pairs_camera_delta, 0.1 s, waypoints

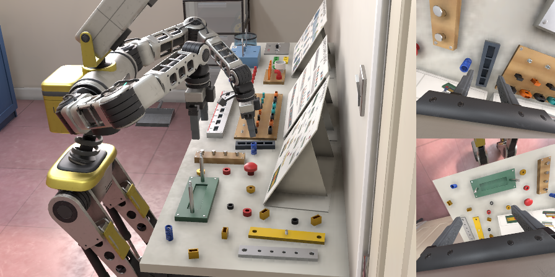R -22 -36 1651, 5 89 45, 19 -45 87, 110. L 156 -31 2092, 22 88 43, 8 -45 89, 52. Base. Camera 986, -5 -89 -45

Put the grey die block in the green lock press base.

R: position x=+0 y=+0 z=+0 | L: position x=+1 y=+6 z=+2 rotation rx=-0.1 ry=+0.2 rz=-0.4 | base forward=-1 left=+0 turn_left=+0.0
